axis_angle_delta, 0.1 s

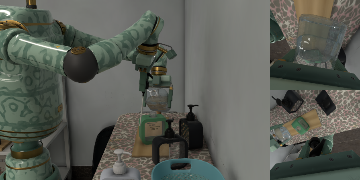R 491 -126 1023, -13 23 -97, -18 -96 -21, 33. L 531 105 892, -7 -36 -93, 98 -20 0, 95. Base. Camera 553 -1241 1260, -8 97 -22, 100 8 -3

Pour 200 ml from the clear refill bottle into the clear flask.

right position: 0.3 -3.1 -3.9; rotation: -0.47 0.66 -0.59 9.4; gripper: 2.4
left position: 0.4 0.4 -0.2; rotation: 0.98 -0.21 0.00 9.7; gripper: 8.4
base: 0.0 0.0 0.0
